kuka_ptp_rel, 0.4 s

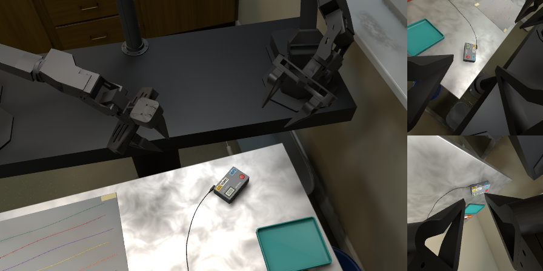R joints 63 21 79 7 45 10, 307 50 151, 19 55 -81, -78 59 22, 31. L joints 9 -33 137 49 54 112, 306 307 189, 34 -67 -66, -84 -53 11, 66. Camera 808 79 861, -58 7 -81, 17 98 -3

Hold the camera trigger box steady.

R: PTP_REL {A1 4.52, A2 8.35, A3 -8.54, A4 -17.89, A5 -1.80, A6 -18.20}
R: GRIP(31.1)
L: PTP_REL {A1 11.76, A2 6.76, A3 0.37, A4 -3.65, A5 -13.84, A6 6.68}
